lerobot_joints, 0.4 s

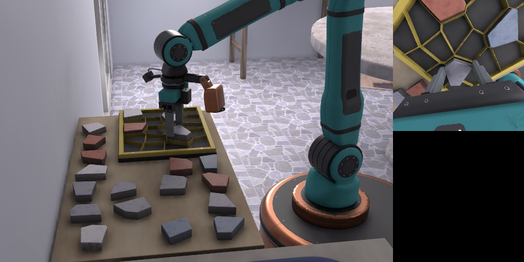R joints -21 -1 113 0 68 -139, 586 202 848, 0 0 -100, -33 -94 0, 63. Camera 548 1505 1423, -2 -91 -41, -100 2 -1
{"j1.pos": -21.1, "j2.pos": -1.1, "j3.pos": 113.0, "j4.pos": -0.2, "j5.pos": 67.9, "j6.pos": -139.4, "grip.pos": 58}

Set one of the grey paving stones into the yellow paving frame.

{"j1.pos": -21.1, "j2.pos": -0.9, "j3.pos": 113.7, "j4.pos": -0.2, "j5.pos": 66.9, "j6.pos": -139.5, "grip.pos": 53}
